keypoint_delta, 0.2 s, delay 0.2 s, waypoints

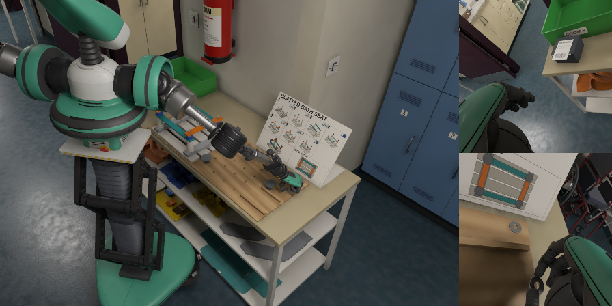R 290 1197 1151, 0 100 -1, 99 0 17, 8, tips 18 30 107, 18 63 108, 7 44 68, -10 40 61, -21 40 55. L -753 889 1510, 0 100 -1, -17 0 -99, 96, tips 15 12 123, 21 -106 124, 4 -106 125, -13 -107 122, -28 -104 102. Base. Camera 1220, 1 65 76, 100 -2 0

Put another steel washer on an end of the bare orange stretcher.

R501483501510501500493501497t499502499i500497499m500500498r500500499l500501498 L500500500499500502500499502 B500500500
